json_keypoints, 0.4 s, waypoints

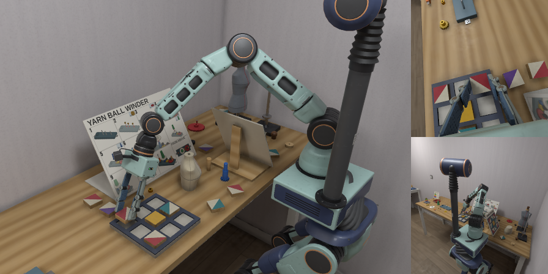R 398 516 67, -3 44 -90, 100 6 -1, 47. Base. Camera -394 1052 832, 58 -66 -48, -74 -67 3
{"arm": {"points": [401.7, 462.6, 174.5, 364.3, 513.8, 67.3, 430.8, 517.6, 66.6]}, "base": [0.0, 0.0, 0.000]}

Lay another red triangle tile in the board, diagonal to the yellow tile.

{"arm": {"points": [400.2, 465.0, 160.3, 368.5, 514.5, 51.9, 425.3, 517.8, 51.7]}, "base": [0.0, -0.2, 0.000]}
